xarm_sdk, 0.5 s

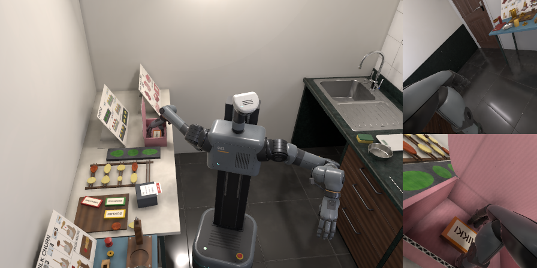R -320 -599 19, 0 0 -100, 32 -95 0, 73, tips 16 3 124, 28 90 125, 6 94 125, -16 90 121. L 420 437 290, 0 0 -100, -100 0 0, 96, tips 17 13 122, 29 -106 123, 6 -107 125, -18 -107 121. Base. Camera 1425 107 1475, -77 -17 -61, -23 97 3
right.set_servo_cartesian([-320.5, -598.7, 19.3, 180.0, -0.3, 18.4])
right.set_gripper_position(644)
right.move_thumb(16.3, 2.8, 123.7)
right.move_index(27.5, 90.4, 125.0)
right.move_middle(5.6, 93.7, 124.5)
right.move_ring(-16.5, 90.3, 121.2)
left.set_servo_cartesian([420.0, 437.4, 289.9, 180.0, 0.0, -90.0])
left.set_gripper_position(850)
left.move_thumb(16.9, 12.7, 121.9)
left.move_index(29.1, -106.0, 123.5)
left.move_middle(5.6, -107.0, 124.6)
left.move_ring(-18.0, -107.0, 121.0)
base.move(0.0, 0.0, 0.0)

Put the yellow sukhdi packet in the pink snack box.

right.set_servo_cartesian([-320.9, -597.6, 56.3, 180.0, -0.3, 18.4])
right.set_gripper_position(629)
right.move_thumb(16.4, 2.1, 123.6)
right.move_index(27.7, 90.6, 124.9)
right.move_middle(5.6, 90.2, 124.5)
right.move_ring(-16.6, 90.5, 121.2)
left.set_servo_cartesian([419.9, 437.5, 289.7, 180.0, 0.0, -90.0])
